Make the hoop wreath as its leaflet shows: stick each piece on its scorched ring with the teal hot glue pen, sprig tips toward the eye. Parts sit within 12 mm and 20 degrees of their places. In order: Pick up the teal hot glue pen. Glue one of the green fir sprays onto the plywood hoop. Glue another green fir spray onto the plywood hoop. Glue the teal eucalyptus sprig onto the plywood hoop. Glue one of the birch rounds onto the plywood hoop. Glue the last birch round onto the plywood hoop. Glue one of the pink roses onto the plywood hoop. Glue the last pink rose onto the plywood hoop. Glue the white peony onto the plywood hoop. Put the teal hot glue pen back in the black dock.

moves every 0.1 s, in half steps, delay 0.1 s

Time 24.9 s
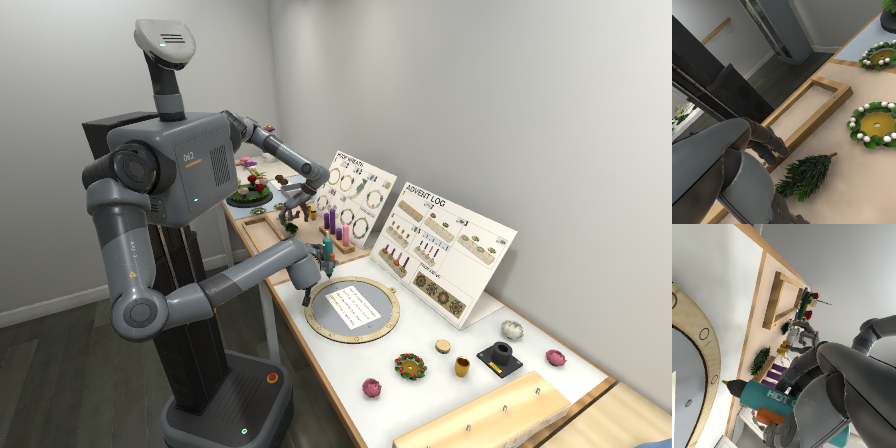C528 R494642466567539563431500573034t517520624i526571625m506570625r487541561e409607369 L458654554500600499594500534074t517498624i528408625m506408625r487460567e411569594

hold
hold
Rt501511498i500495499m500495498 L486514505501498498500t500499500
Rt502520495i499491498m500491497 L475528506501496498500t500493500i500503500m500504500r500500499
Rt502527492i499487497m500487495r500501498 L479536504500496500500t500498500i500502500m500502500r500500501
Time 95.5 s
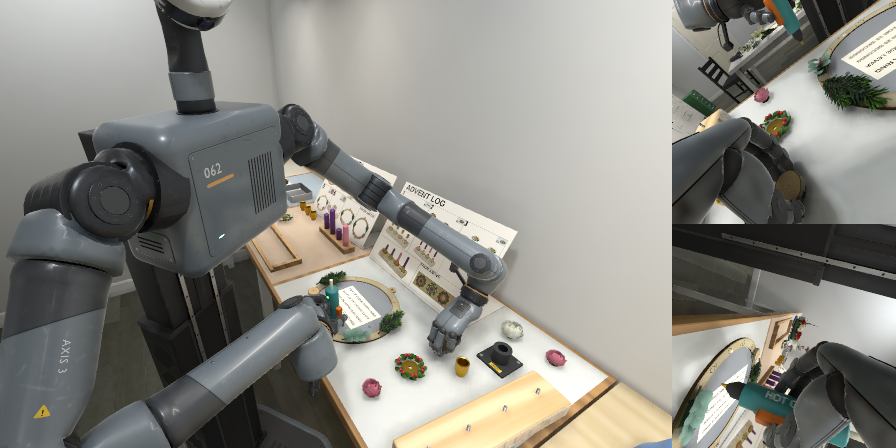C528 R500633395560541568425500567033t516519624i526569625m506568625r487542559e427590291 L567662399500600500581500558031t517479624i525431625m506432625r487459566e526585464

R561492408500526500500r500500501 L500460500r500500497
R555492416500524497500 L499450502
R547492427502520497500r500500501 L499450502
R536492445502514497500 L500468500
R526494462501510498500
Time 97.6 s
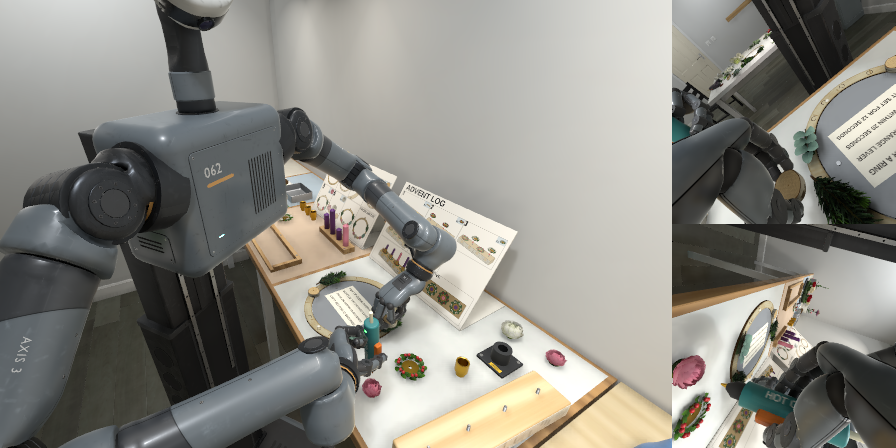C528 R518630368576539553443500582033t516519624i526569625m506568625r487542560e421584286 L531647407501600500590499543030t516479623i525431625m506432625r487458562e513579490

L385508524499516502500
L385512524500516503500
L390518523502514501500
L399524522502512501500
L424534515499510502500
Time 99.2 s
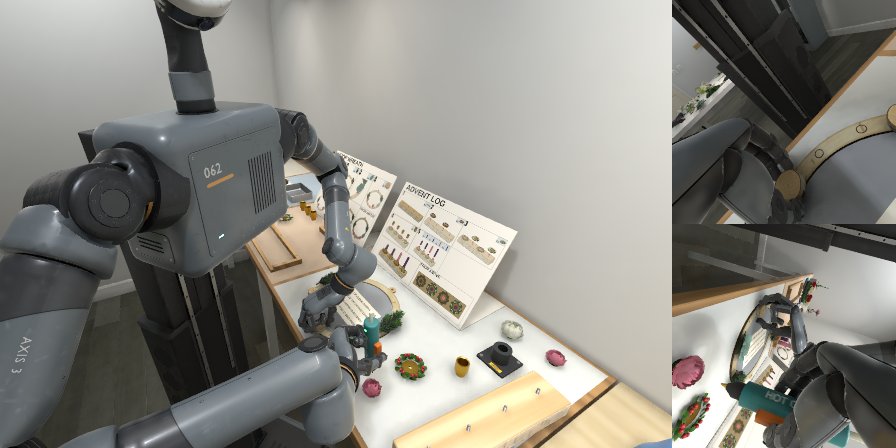C528 R518630369576539553443500582033t516519624i526569625m506568625r487542560e421584286 L488661416499600500597501525032t517480624i526431625m506432625r487458562e497581499

R499496504 Lt500503500i500497500m500497500
R499498504e506494495 Lt500506500i501494500m500493500r500500501
R500498503e508494496 L500496500t500510500i501489500m500487500r500501503
Re504498498 L500482500t500512500i501486500m500485500r500501504
L501468498501498498500t500508500i501490500
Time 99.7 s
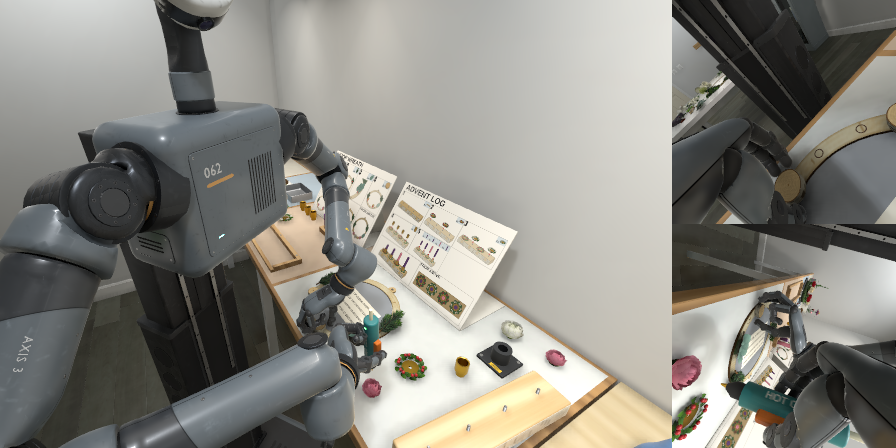C528 R518630370576539553443500582033t516519624i526569625m506568625r487542560e422584286 L488661416499600500597501525047t516486624i526423625m506423625r487459563e497581499

L516460489501492498500t500503500r500500502
L535460476500482500500
L560466463500470500500
L583476452500458500500
L600482450500450500500
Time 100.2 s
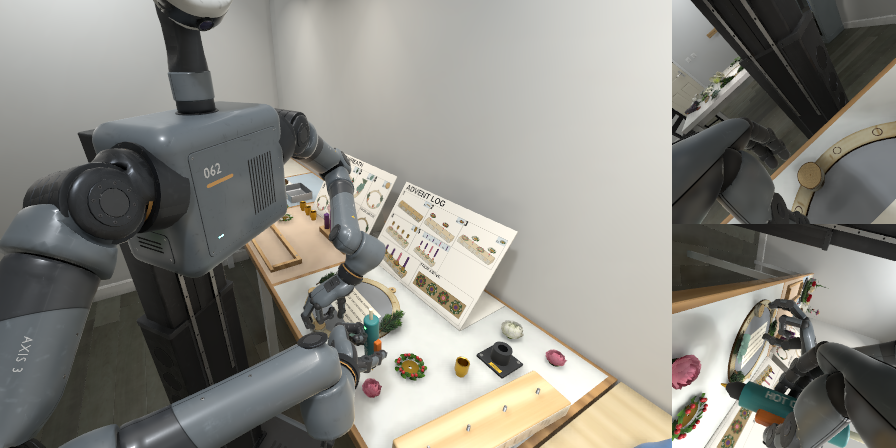C528 R518630370576539553443500582033t516519624i526569625m506568625r487542560e422584286 L495651411500600500593500537064t516493624i527413625m506413625r487459566e500578499

L610486450498446499500e510522477
L613490452498444499500
R500498503 L613492455498444499500
R502492511500498500500 L615492459498444499500
R502488524499496502500 L617492463498442499500
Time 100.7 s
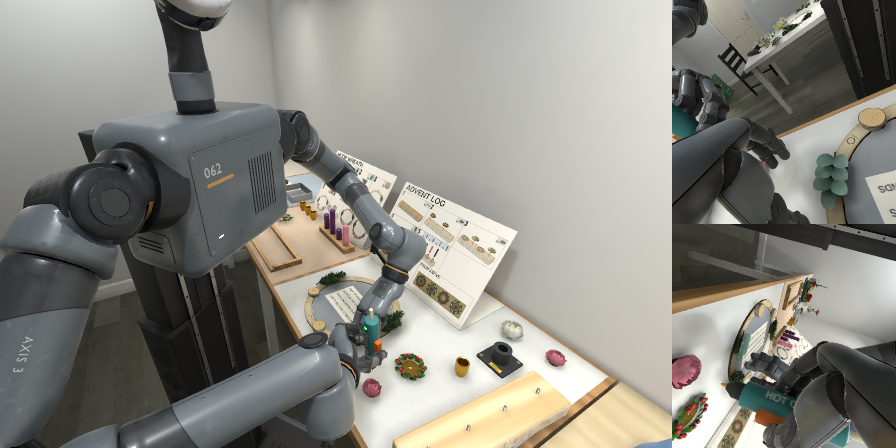C528 R518630370576539553443500582033t516519624i526569625m506568625r487542560e422584286 L524648398500600500564500577064t516493624i527413625m506413625r487459566e504584492

R501492553499492502500 L619494467500442497500
R497498578497490500500 L620496470501442498500
R490504597499488502500t502509499m500496499r500500501 L622496474500442497500
R481506606499486502500 L622496476500442497500
R470506607499484502500 L620496480500442497500
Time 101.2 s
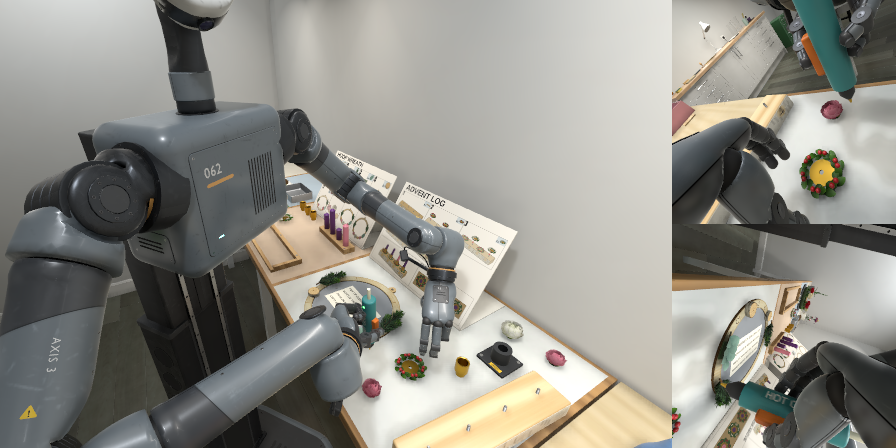C528 R518629386571540558437500578033t517519624i526569625m506568625r487542560e430588289 L556646389499600500516500599064t516493624i527413625m506413625r487459566e510589483

R461506606499482502500 L622496481500442497500
R454506603500482500500 L622498484500444497500
R448506601500484500500 L623500489500444497500
R440502595500484500500t500510499 L622500494502442497500
R430502590501482498500 L624500495502442497500
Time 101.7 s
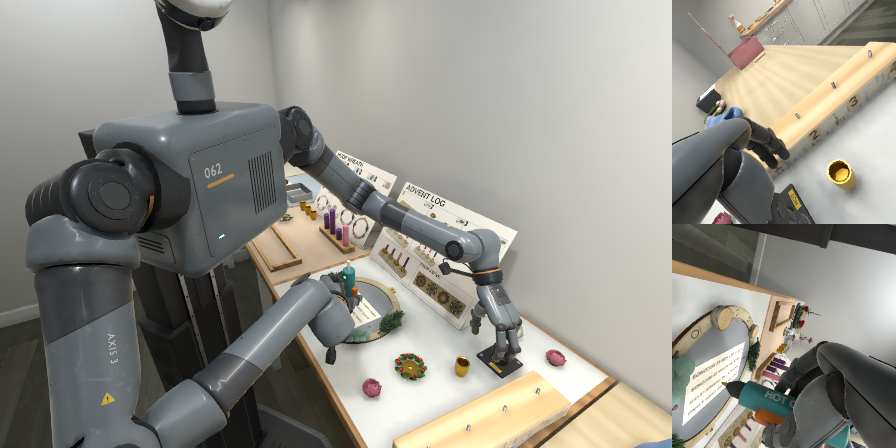C528 R507631415561541568426500567033t518519624i526569625m506568625r487542561e440596300 L589645384498600499463500593064t516493624i527413625m506413625r487459566e518591468

R425502584503484500500 L623502499501444496500
R424504575503484500500 L622506504501446496500
R423506563501486498500 L608512508502452497500
R430514550501488498500 L593516509502458497500
R446524532503492500500 L566524509502470497500
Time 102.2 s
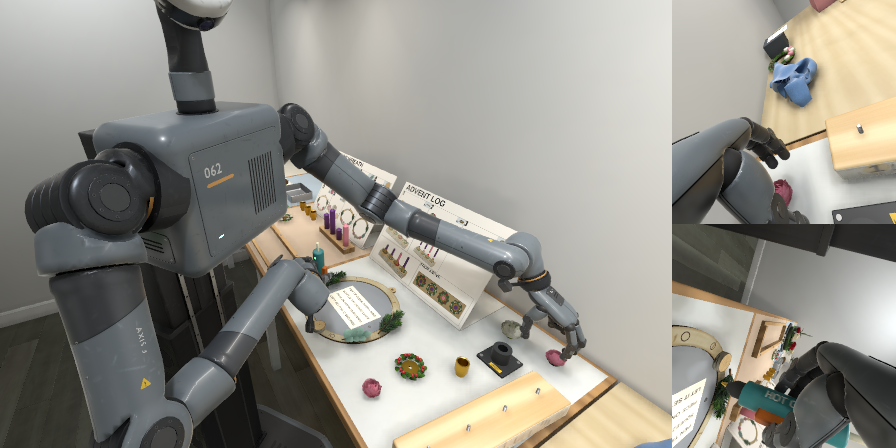C528 R487632436551540576417500556033t517519625i526569625m506568625r487542561e441602311 L621646384498600499423499564064t516493624i527413625m506412625r487459566e528587447

R464534518 L541526508502482497500
R482540507500498500500 L520520507
R493536502t499509498
R500520500
R500506500
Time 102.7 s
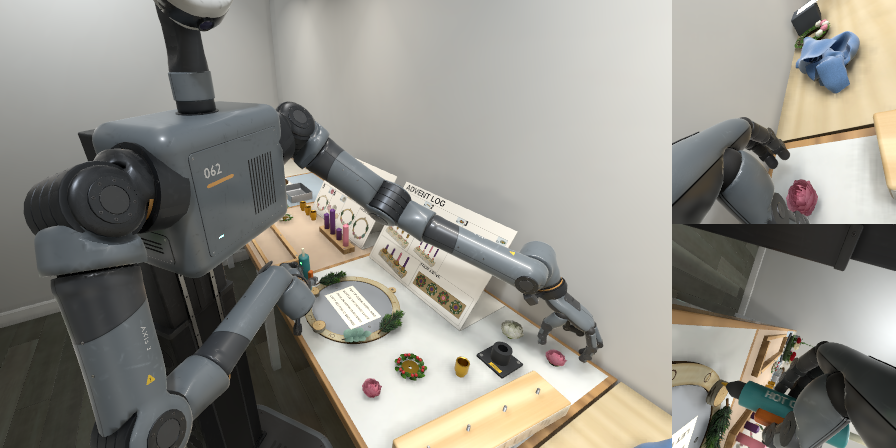C528 R479641441548539579415500552033t517519625i526569625m506568625r487542561e439604314 L631651385499600500414499551064t516493624i527413625m506412625r487459566e533582436

hold
hold
R501500496 L496518502
R500500493 L494536505
R499500494 L495540504498498499500
